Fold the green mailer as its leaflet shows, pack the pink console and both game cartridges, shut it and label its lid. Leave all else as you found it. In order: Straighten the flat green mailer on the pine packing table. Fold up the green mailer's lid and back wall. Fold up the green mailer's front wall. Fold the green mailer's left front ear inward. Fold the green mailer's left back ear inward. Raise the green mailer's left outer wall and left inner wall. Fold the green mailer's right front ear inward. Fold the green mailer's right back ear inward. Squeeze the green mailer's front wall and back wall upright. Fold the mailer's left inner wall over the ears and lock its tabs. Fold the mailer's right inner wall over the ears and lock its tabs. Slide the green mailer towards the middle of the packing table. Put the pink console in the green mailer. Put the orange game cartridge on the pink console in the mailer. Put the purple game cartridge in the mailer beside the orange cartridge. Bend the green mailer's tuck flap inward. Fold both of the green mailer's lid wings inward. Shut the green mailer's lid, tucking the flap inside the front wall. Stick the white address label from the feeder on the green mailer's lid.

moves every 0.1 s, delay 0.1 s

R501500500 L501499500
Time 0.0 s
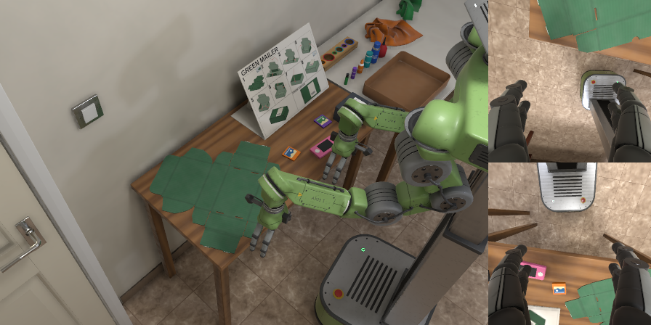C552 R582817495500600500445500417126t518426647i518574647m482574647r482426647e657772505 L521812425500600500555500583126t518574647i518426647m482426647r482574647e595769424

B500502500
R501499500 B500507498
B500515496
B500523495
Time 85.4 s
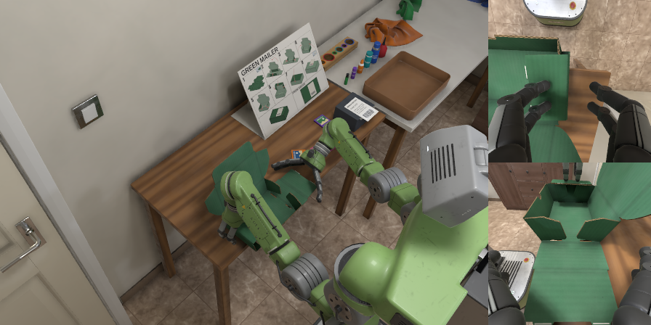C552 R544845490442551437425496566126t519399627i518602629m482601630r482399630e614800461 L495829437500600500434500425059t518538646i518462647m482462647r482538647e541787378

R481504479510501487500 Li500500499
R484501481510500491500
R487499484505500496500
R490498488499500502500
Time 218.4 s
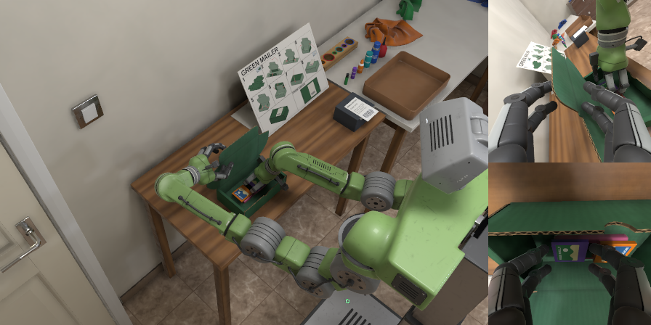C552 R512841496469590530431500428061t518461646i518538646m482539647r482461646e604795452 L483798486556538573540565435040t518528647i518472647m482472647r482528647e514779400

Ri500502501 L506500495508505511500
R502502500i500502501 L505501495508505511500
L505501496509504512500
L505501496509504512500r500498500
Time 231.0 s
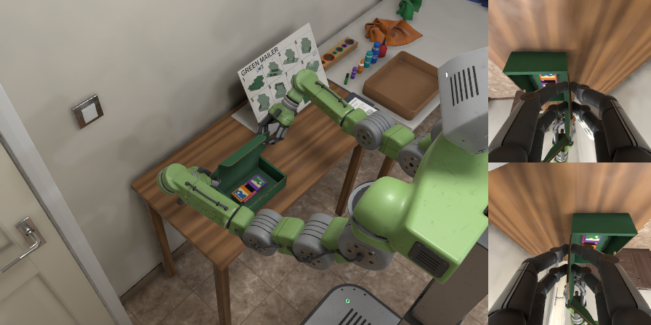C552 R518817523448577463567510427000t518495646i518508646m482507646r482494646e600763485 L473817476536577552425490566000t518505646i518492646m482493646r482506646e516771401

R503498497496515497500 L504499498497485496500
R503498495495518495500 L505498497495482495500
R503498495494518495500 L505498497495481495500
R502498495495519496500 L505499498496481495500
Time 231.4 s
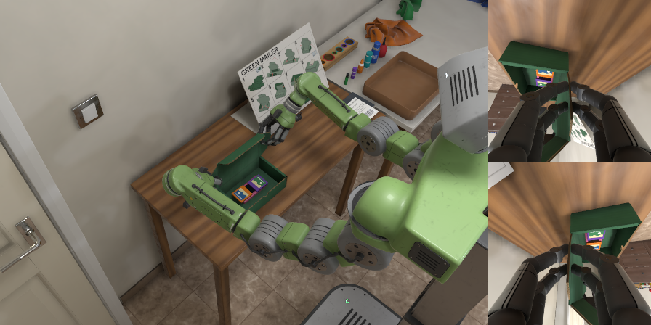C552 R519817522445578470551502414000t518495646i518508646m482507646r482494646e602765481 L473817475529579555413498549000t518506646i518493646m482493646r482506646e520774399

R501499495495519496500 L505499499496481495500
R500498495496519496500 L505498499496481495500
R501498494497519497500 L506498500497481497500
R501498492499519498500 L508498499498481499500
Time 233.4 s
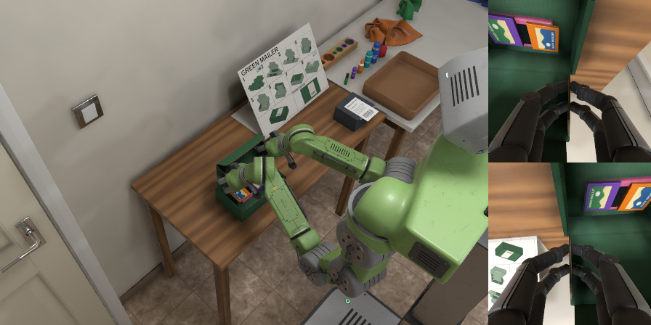C552 R518817511457576549425499434000t518495646i518508646m482508646r482495646e615775450 L485817477450576542436500424000t518506646i518493646m482493646r482506646e555791389

R510508489514501514500 L511508490514499514500
R510510491514499514500 L510510491514501515500
R509512492514498514500 L508511491514503515500
R509513494515497513500i500477488m500475486r500522488 L507512492513504515500
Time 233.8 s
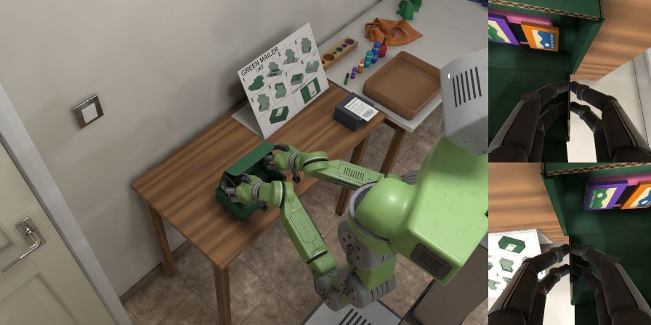C552 R521820507444554562425497434000t518495646i518508646m482508646r482495646e628782443 L488820473436555554436502423000t518505646i518493646m482493646r482506646e565796374

R509514495516496513500 L506513492513504516500
R508514495515495511500 L505512492512505516500
R507512496514495510500 L504510493510505515500
R505509497510496507500 L504507496507504510500
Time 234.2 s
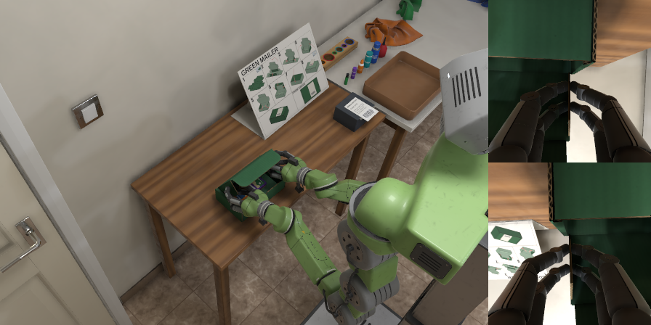C552 R524824505433530568429499430000t518495646i518508646m482508646r482494646e637789440 L490825470431530566431500428000t518505646i518493646m482493646r482506646e571797363

R503505499 L503503498
L501499500501501502500
hold
hold
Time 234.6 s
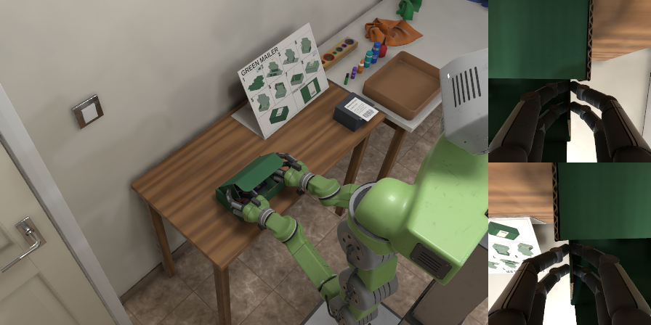C552 R525826504430523567431500428000t518495646i518508646m482507646r482494646e640792439 L491826470431523569429499430000t518505646i518493646m482494646r482507646e572798361

Lt500484492i500522488m500523487r500479489
Lt500493497i500511496m500511495r500490496
Lt500501500i500500501m500499500r500500501
Li500499500r500501500
L499498499t500501499i500499499m500498499r500501499
Lt500501499i500498499r500501499
L500499500t500503499i500496499m500496499r500503499
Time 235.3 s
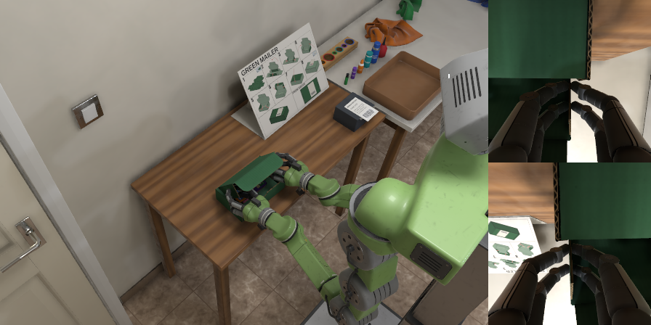C552 R525826504430523567431500428000t518495646i518508646m482507646r482494646e640792439 L491826470431522569429499430001t519508647i518491646m482492646r482510647e572798361

Lt500510500i500490501m500490501r500510500
Lt500517500i500485501m500485501r500515500
Lt500521500i500482501m500482501r500518501
Lt500518500i500481500m500482500r500518500
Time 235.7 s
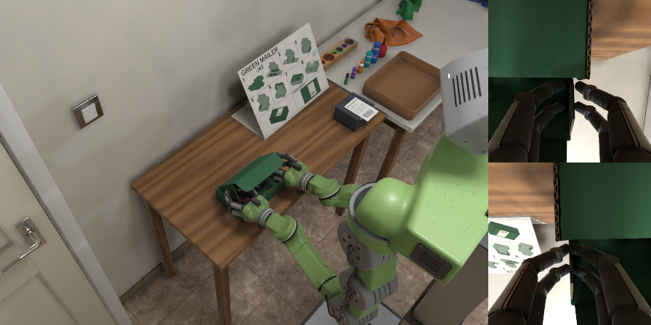C552 R525826504430523567431501428000t518495646i518508646m482507646r482494646e640792439 L491826470431522569429499430020t519518646i518483646m482484646r482517646e572798361

Lt500510500i500488500m500487500r500512500
Lt500503500
hold
hold
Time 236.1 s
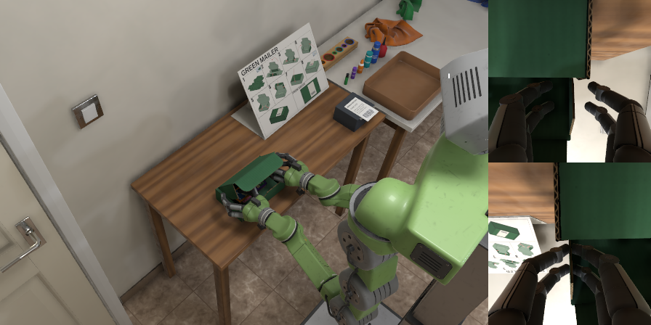C552 R525826504430523567431501428000t518495646i518508646m482507646r482494646e640792439 L491826470431522569429499430053t519535646i518466647m482466647r482534646e572798361

hold
L501499498
L511496487
L526491471
L532488466500499497500
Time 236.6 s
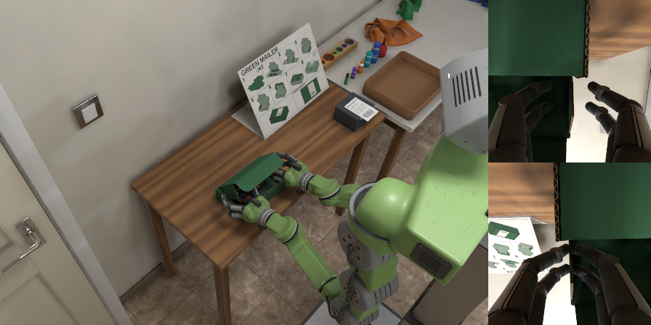C552 R525826504430523567431501428000t518495646i518508646m482507646r482494646e640792439 L492825468431522569429499430053t519535646i518465647m482466647r482535646e573798359

L528488471499498493500
L520489479499496488500
L514491485499495484500
L512491490498495482500
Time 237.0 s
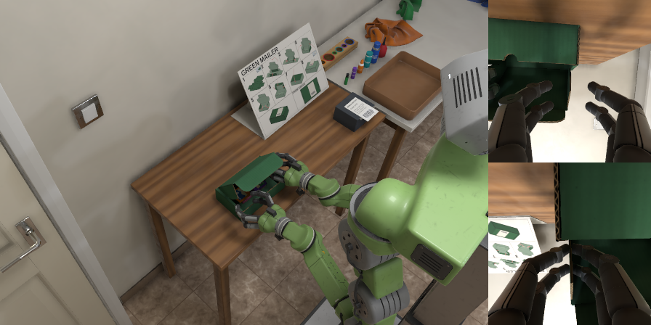C552 R525826504430523567431501428000t518495646i518508646m482507646r482494646e640792439 L504821455432530567431505427053t519535646i518465647m482466647r482535646e579794345

L512491492498495481500
L511488495498493481500
L510484498499492482500
L509482500499492482500
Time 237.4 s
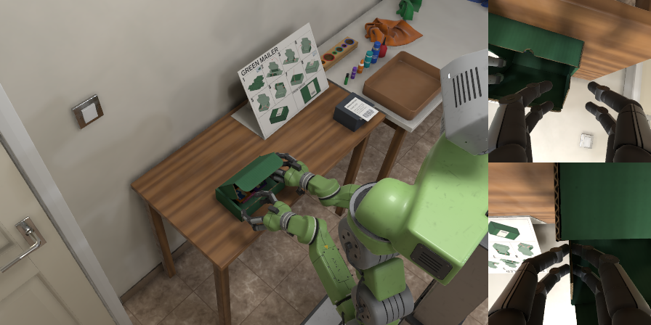C552 R525826504430523567431501428000t518495646i518508646m482507646r482494646e640792439 L509818452437549560441521422053t519535646i518465647m482466647r482535646e579792343

L509481500499491482500
L508481500499491482500e490505524
L508481500499491482500e490504527
L506484503498490483500e487502532
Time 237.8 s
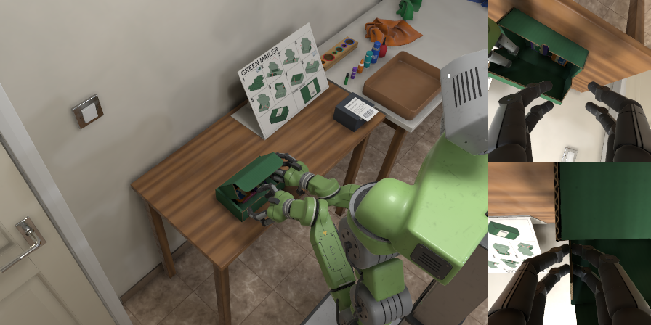C552 R525826504430523567431501428000t518495646i518508646m482507646r482494646e640792439 L513810451445565552459533415053t519535646i518465647m482466647r482535646e575793351

L503487509498488484500e484501538
L501490512498487485500
L501490512497486485500
L502490512497487485500
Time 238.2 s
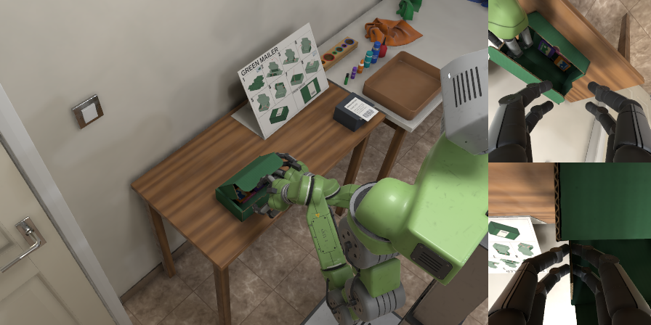C552 R525826504430523567431501428000t518495646i518508646m482508646r482494646e640792439 L515805454455578543482539410053t519535646i518465647m482466647r482535646e569794365

L502490512497487485500
L501491512497487485500
L499492513497486486500
L499495515496486487500
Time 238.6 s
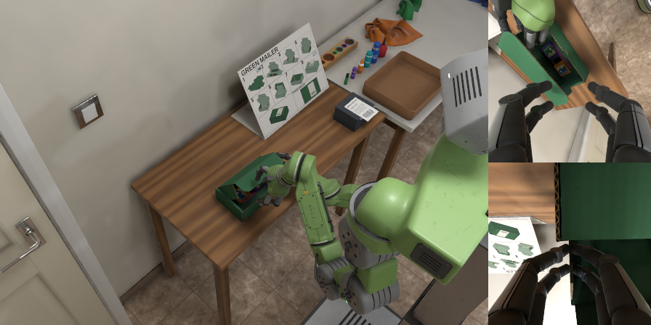C552 R525826504430523567431501428000t518495646i518508646m482508646r482495646e640792439 L516802459466589532508536407053t519535646i518465647m482465647r482535646e563789381

L498498518495485488500
L498499519494485488500
L498500519494485489500
L497500519494485489500
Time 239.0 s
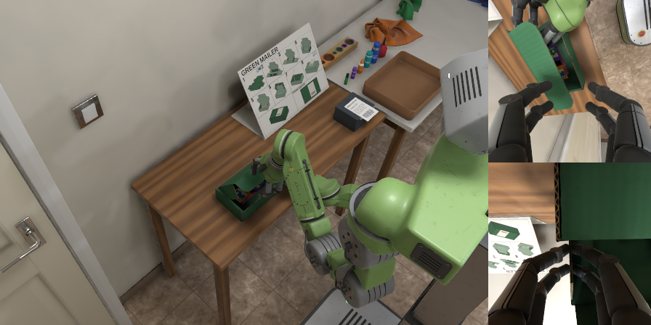C552 R525826504430523567431501428000t518495646i518508646m482508646r482495646e640792439 L515801466478596519534526409053t519535646i518465647m482465647r482535646e556781394

Re500501500 L497500519495485489500e487468524
Re500502500 L497502519494486488500e486466524
L497504518493487488500
L495506518491489488500
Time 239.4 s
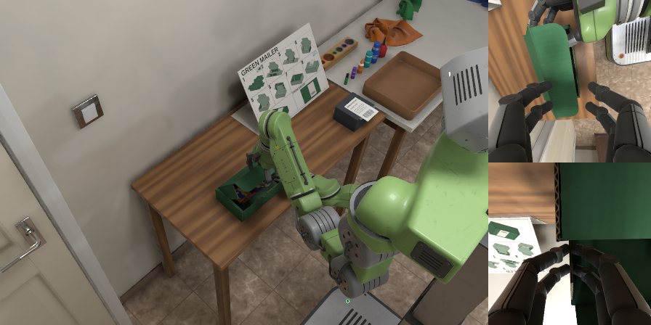C552 R525826504430523567431501428000t518495646i518508646m482508646r482495646e640792439 L514801474491599506556510418053t519535646i518465647m482465647r482535646e550767406

L493509518489491488500
L492510518487492488500
L492510518487492489500
L495506512492494492500
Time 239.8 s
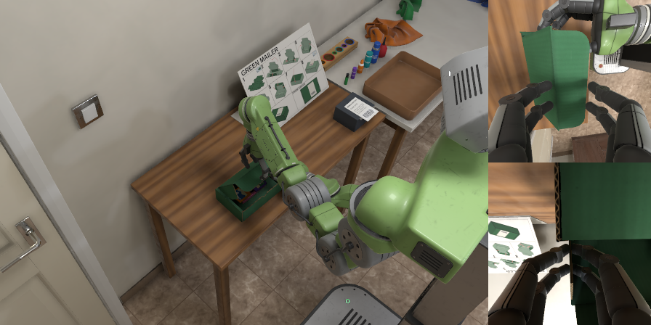C552 R525826504430523568431501428000t518495646i518508646m482508646r482495646e640792439 L512805482510599489567485427053t519535646i518465647m482465647r482535646e541754421

L498503504497498497500
hold
L501499498
hold
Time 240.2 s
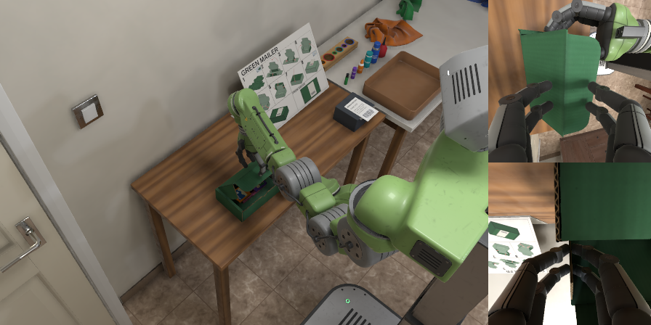C552 R525826505430523567431501428000t518495646i518508646m482508646r482495646e640792439 L511806485517597482569475432053t519535646i518465647m482465647r482535646e536748428

Ri500476487m500474485r500521488
hold
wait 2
Rt501515492i500478488m500477487r500519490 L502506498502500501500
Rt500507497i500490496m500489495r500509496 L503512497503500503500
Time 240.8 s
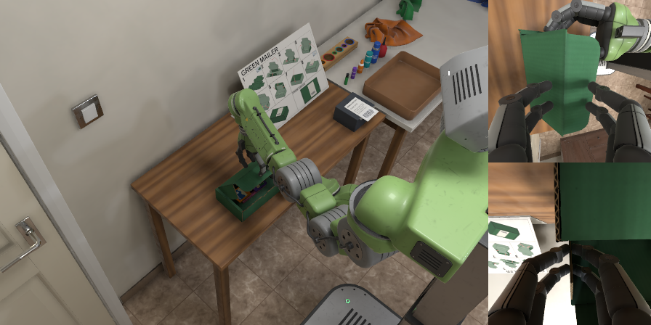C552 R525826505430523567431501428000t518495646i518508646m482508646r482495646e640792439 L511806485517597482569475432053t519535646i518465647m482465647r482535646e536748428

Rt500499500i500500501m500500501r500500501 L503510497
R503499498i500501500m500501500r500499500
R513496489t500499500i500502500m500501500r500498500
R524492479t500499499i500502499m500501499r500498499
